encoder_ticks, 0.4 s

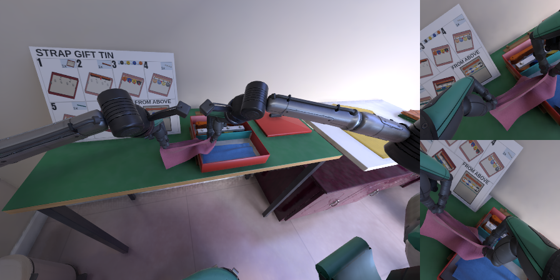R joints 101 72 -87 128 60 -64 63, 516 -199 73, 2 12 -99, 100 2 3, 0, tips 16 31 124, 22 43 123, 7 44 124, -10 43 56, -22 42 51. L joints 91 28 -78 110 47 -79 76, 529 -43 67, 0 -16 -99, -99 14 -2, 0, tips 14 -43 125, 23 -47 125, 7 -55 127, -10 -43 56, -22 -42 52. Torso joints 155. Base. Head -22 30. Camera 189 -34 398, 65 -33 -68, -37 -93 9
3195,2872,1062,3500,2725,1315,2765,0,16,31,124,22,43,123,7,44,124,-10,43,56,-22,42,51,3086,2368,1157,3305,2585,1144,2913,0,14,-43,125,23,-47,125,7,-55,127,-10,-43,56,-22,-42,52,155,0,0,2048,1795,2393

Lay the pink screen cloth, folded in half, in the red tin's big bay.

3184,2873,1059,3499,2717,1335,2775,0,17,45,120,21,39,121,5,39,121,-10,43,56,-21,41,51,3091,2367,1152,3303,2580,1135,2906,0,16,-53,122,22,-45,124,6,-48,123,-10,-43,56,-21,-42,51,155,0,0,2048,1795,2393
